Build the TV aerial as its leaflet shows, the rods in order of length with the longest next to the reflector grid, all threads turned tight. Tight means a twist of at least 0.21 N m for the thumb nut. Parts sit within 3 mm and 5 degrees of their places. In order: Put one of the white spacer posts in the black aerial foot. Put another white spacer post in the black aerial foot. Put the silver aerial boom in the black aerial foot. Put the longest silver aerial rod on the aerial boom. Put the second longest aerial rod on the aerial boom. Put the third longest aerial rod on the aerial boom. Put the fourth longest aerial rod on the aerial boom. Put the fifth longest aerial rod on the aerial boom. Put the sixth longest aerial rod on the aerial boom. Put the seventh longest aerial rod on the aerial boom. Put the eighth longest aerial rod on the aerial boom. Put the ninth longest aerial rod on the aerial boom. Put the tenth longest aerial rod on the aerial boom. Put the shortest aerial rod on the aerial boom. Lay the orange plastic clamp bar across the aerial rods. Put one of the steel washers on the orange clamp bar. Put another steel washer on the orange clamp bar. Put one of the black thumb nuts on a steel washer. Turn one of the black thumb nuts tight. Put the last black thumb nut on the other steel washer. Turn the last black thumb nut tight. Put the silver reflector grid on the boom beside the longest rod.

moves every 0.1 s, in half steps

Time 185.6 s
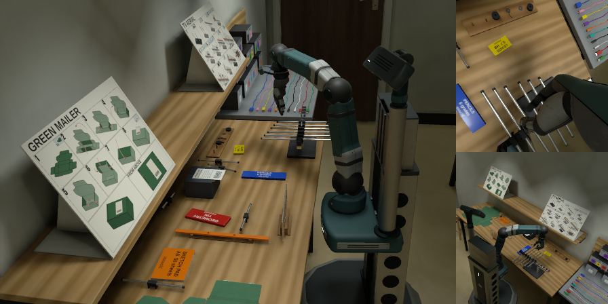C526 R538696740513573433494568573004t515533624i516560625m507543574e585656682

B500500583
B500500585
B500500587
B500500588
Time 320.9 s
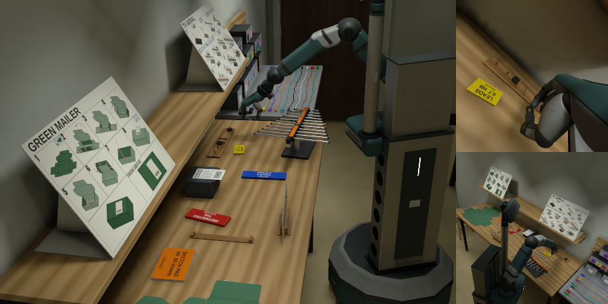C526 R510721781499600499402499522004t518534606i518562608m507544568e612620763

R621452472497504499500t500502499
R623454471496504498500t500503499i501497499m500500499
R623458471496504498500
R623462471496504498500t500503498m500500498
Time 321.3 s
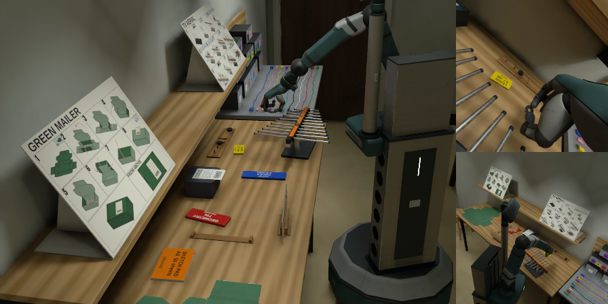C526 R535711775498600497403499525004t518534606i518562608m507544567e635608759

R618466472496504498500m500500498
R612472473496504498500
R597488476
R576506480497502499500
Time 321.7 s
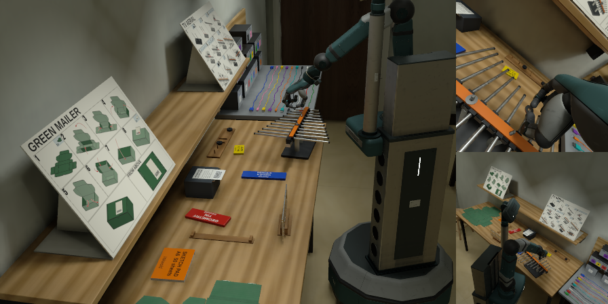C526 R558706770498600495404499527004t518534605i518562608m507544565e659604754

R544522490
R517530496t500503499
R502522499t500502499i500498499m500500501
Rm500500502
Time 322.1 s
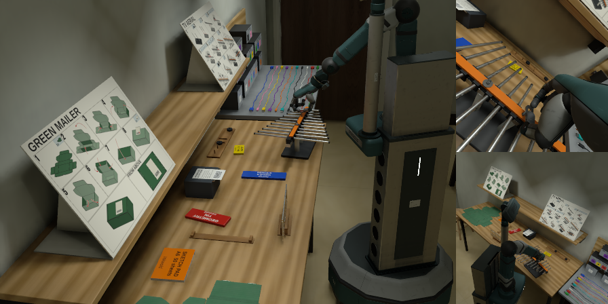C526 R563711768498600494404500528004t517534606i518562608m507544565e661604753

hold
Rm500500502
R500502500
R501504502
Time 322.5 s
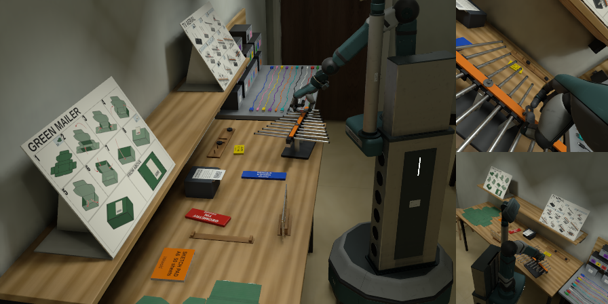C526 R564711768498600494404500528004t517534606i518562608m507544568e661604753

R501506502
R498508501
R500510500502498499500
R500510500
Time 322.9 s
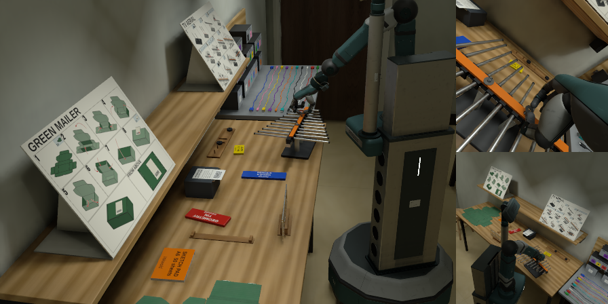C526 R563713768498600494404500527004t517534606i518562608m507544568e660604754

R500510500500500500500
R500506500
hold
hold
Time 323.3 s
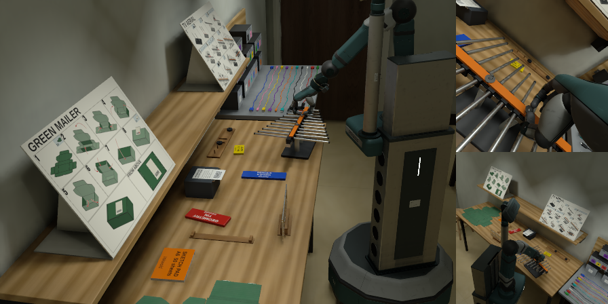C526 R564714768498600494404500527004t517534606i518562608m507544568e659604754

R500506500
R500510500
hold
hold
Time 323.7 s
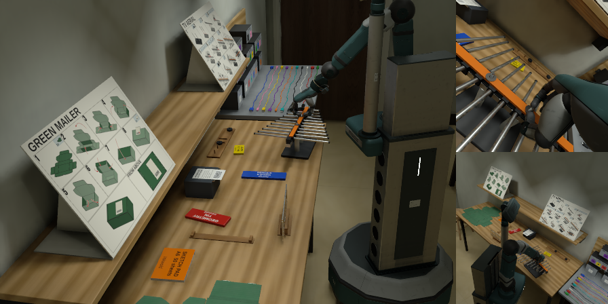C526 R564716768498600494404500527004t517534606i518562608m507544568e657604754

hold
Rt500501500i500499500
Rt500500501i500499500
Rt500498501i500502500
Rt500495500i500505500
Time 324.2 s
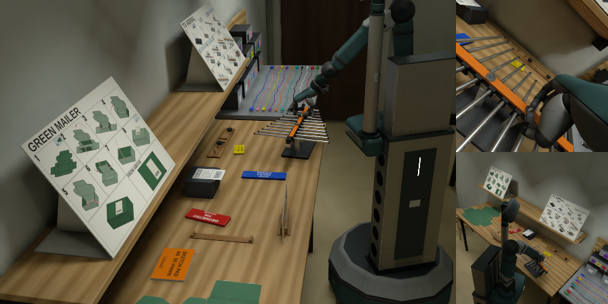C526 R564715768498600494404500527004t517534606i518562608m507544568e657604754

Rt499493500i499507500m500500502
Rt500494500m500499504
Rt500496500m500499505
hold
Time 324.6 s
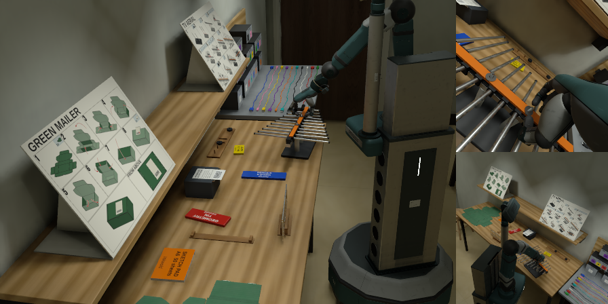C526 R564715768498600494404500527014t517527606i517568608m507543571e657604754

R500494500m500500502
R500482500m500500501
R500472500m500500501
R501472502
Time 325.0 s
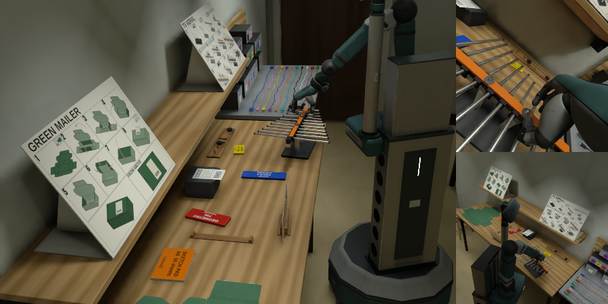C526 R563712768498600494404500527015t517526606i517569608m507543574e660604754

R501482502
R500492500
hold
hold
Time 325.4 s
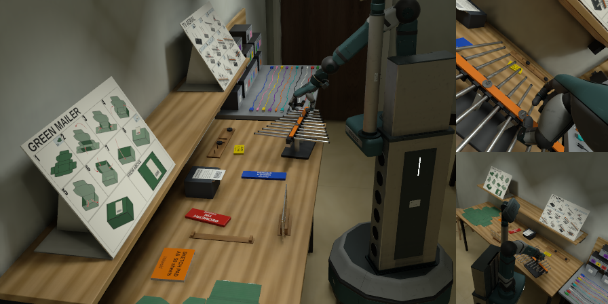C526 R563710768498600494404500527015t517526606i517569608m507543574e662604753

hold
Rt500499502i500501502
Rt500494509i498508510
Rt500481517i497522516
Rt500469515i499529513
Rt498469507i500524505
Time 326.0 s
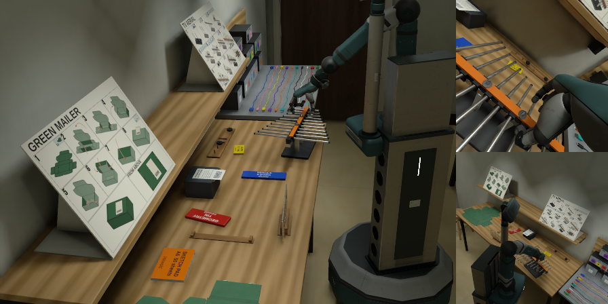C526 R563710768498600494404500527044t517508623i514591624m507543574e662604753

Rt499481501i501512500
Rt498492499i500507499
Rt499497499
hold
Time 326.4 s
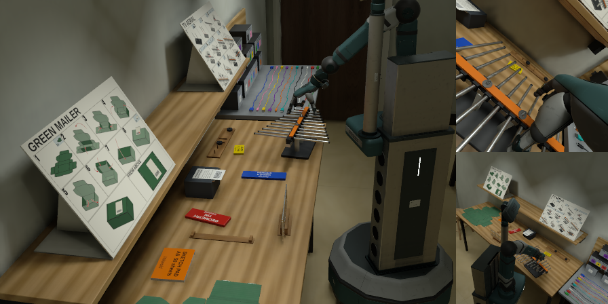C526 R563710768498600494404500527070t515489623i515605624m507543574e662604753

hold
Rt500499500
hold
hold
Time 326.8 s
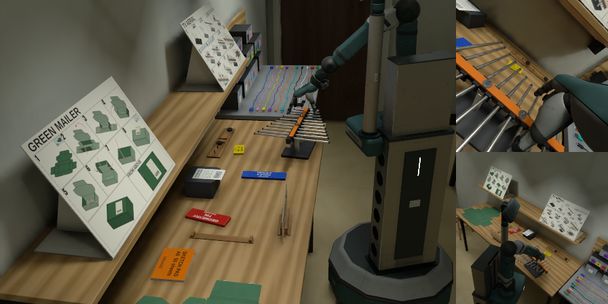C526 R563710768498600494404500527072t515488623i515606624m507543574e662604753

hold
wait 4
R483488521502502499500t500504501i500492502
R460478544505502497500t500512502i500482502
R430480564507504496500t500516501
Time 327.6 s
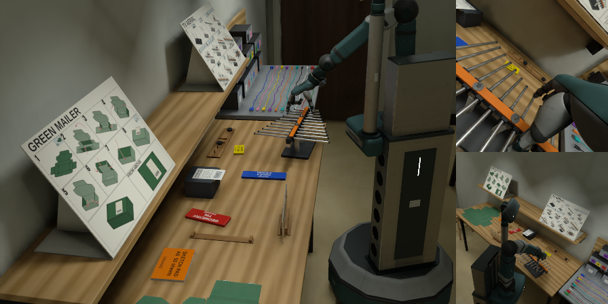C526 R560708772499600496404501528063t515492624i515597625m507543574e659604754

R407490574505504497500t500513500i500489500
R393506577505504497500t500510500i500490500
R386520571504502499500t499512500i500489500
R384530563504502502500t500513500i500489500
